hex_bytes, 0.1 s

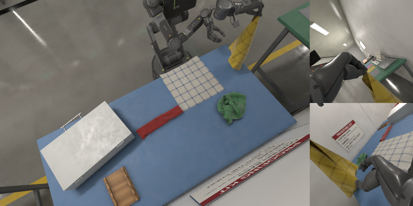R 410 994 898, 80 17 -58, -59 -1 -81, 36, tips 15 22 124, 24 72 125, 6 72 125, -10 40 66, -22 39 60. L 504 706 787, 70 69 16, -68 72 -15, 0, tips 17 -44 125, 27 -49 125, 6 -46 125, -10 -43 56, -22 -42 51. Base. Camera 2019, -6 92 38, 100 6 0

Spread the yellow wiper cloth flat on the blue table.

800800800800800800A0F80080080080080080080080080080080080080080080080580380080080B808FFF800800800800800800800800800800800800800800800800800800
